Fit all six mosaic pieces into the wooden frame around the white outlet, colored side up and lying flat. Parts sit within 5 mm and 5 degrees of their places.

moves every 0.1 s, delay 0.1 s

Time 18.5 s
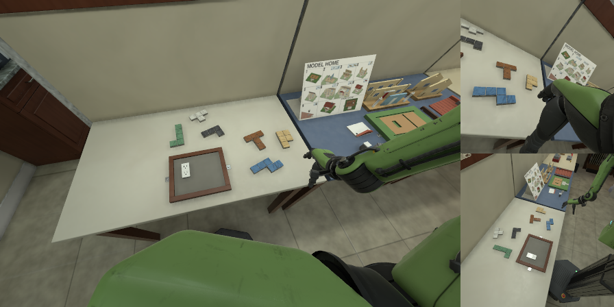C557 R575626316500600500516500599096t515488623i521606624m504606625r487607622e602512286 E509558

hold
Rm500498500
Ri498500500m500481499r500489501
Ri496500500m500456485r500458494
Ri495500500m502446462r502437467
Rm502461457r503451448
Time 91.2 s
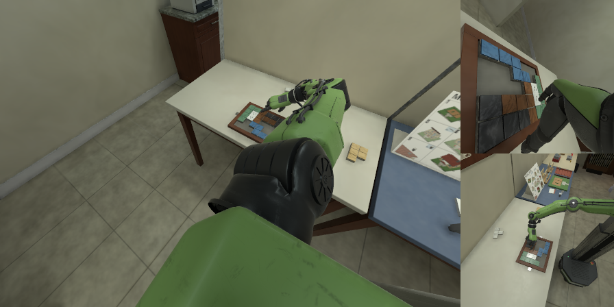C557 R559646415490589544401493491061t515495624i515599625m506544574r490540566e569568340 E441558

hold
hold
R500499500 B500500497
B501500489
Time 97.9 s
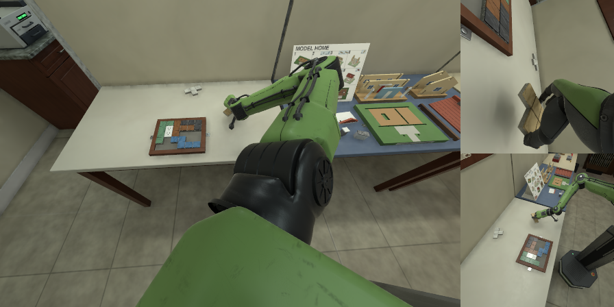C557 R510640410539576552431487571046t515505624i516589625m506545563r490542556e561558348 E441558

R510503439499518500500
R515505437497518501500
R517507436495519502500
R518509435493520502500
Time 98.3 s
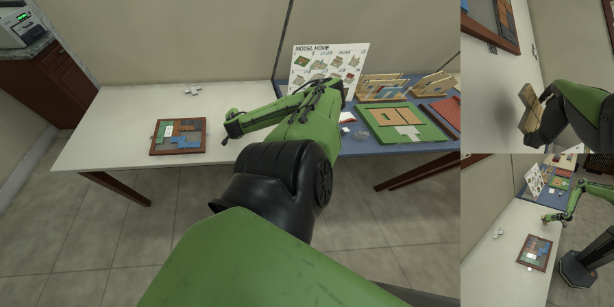C557 R514641385549578540451487586046t515505624i516589625m506545563r490543556e567568342 E441558

R518510437492520502500
R516510447493516502500
R513510460494513501500
R508507478496508500500
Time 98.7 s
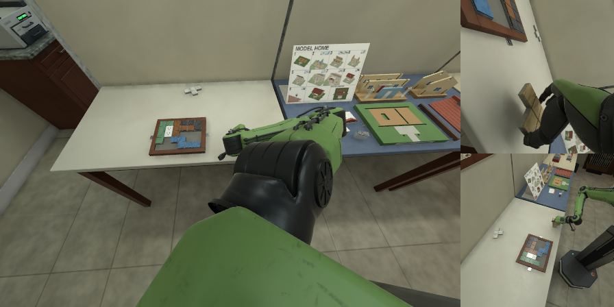C557 R521645361553582519474495596046t515505624i516589625m506545563r490543556e573583331 E441558

R503503491
hold
hold
R499500500
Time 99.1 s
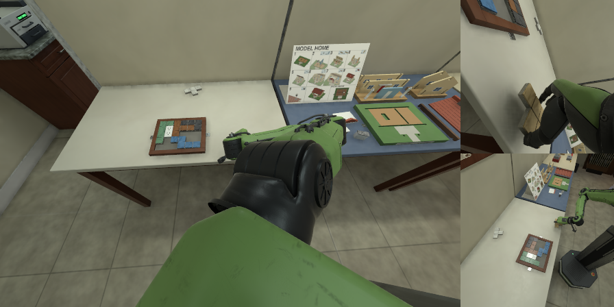C557 R523646357554583514478497598046t515505624i516589625m506545563r490543556e574587327 E441558

B505500504
B514500512
B526500521
Rt503531496i501469496 B536501530
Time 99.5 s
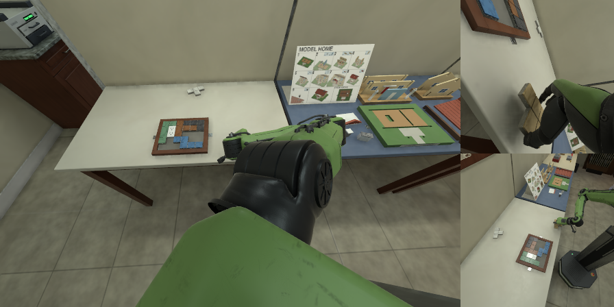C557 R522646358554583514479497598046t515505624i516589625m506545563r490543556e574587326 E440558

B545501538
B553502545
R498499500 B560503551
Rt500531496 B566503557
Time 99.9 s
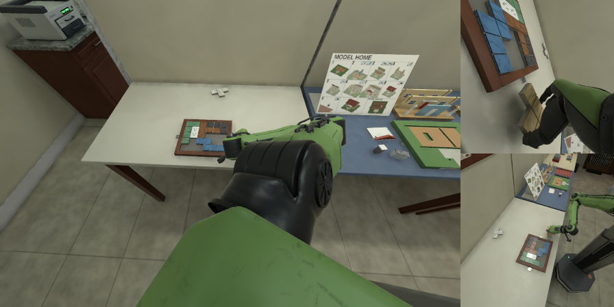C557 R522647357554583514478497598046t517505624i514589625m506545563r490543556e578587324 E441558

B569504559
B572504561
B572504562
B572504560
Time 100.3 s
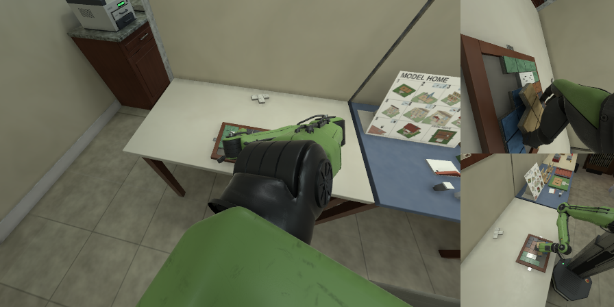C557 R522647357554583514479498598046t517505624i514589625m506545563r490543556e574587326 E441558

R499499498500499500500t499530496 B569504559
B565503555
R500499499 B558503549
B551502544
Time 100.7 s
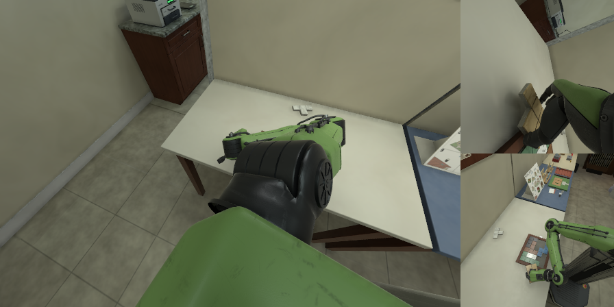C557 R522647357554583514478498597046t516505624i514589625m506545563r490543556e579587323 E441558

B543502536
B533501527
B523501519
R502499498 B512501510
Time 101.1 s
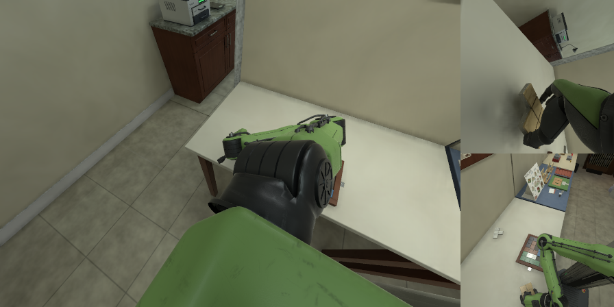C557 R523647357555583514478498597046t516505624i514589625m506545563r490543556e576587325 E441558

Rt499530496i504468496 B504501500
B500501488
B499501475
R501499500500501500500 B499501462
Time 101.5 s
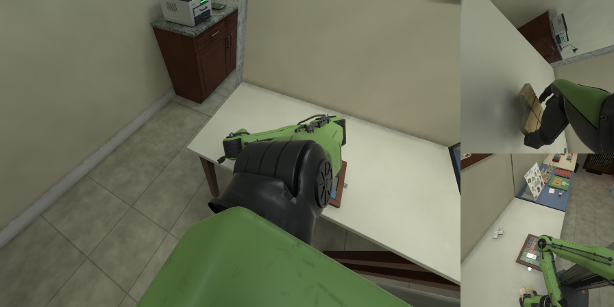C557 R522647357554583514478498597046t514505624i517589625m506545563r490543556e573587327 E441558

B500501451
R501500499 B500501440
Rt503530497 B500501431
R501499499 B500501424
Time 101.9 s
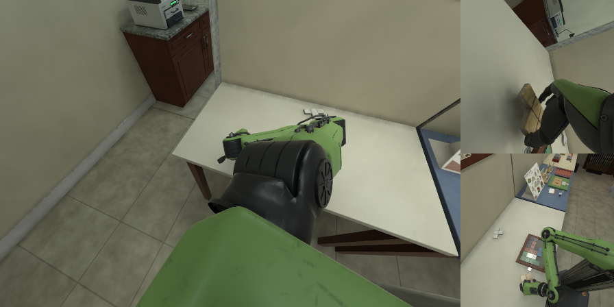C557 R523647357555583514479498598046t514505624i517589625m506545563r490543556e572587328 E441558

B500501421
B500501419
B501501419
B501501422
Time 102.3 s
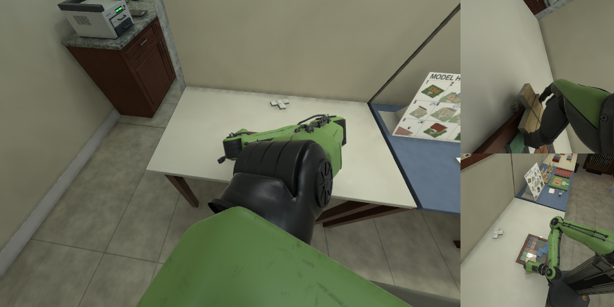C557 R523647357554583514479498598047t514505624i517588626m506545563r490543556e571587328 E441558

B501501426
Rt503531496i500469496 B500501433
B501501443
B501501453
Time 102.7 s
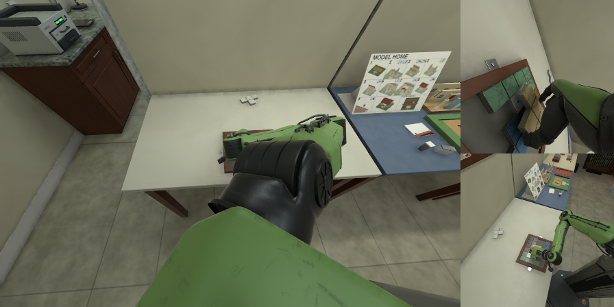C557 R523647357554583514479498598047t515505624i515588625m506545563r490543556e572587328 E441558

R499499500 B501501466
R498499500 B500501478
hold
R499499500
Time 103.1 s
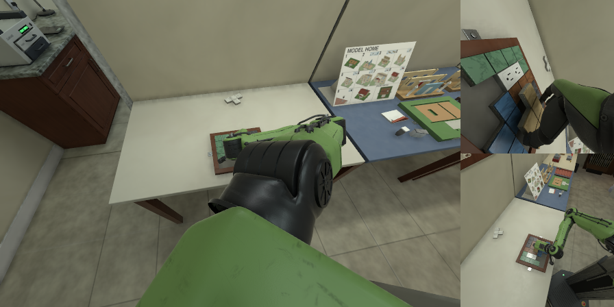C557 R523647357554583514479498598047t516505624i514588625m506545563r490543556e574587326 E441558

hold
hold
hold
Rt500531496
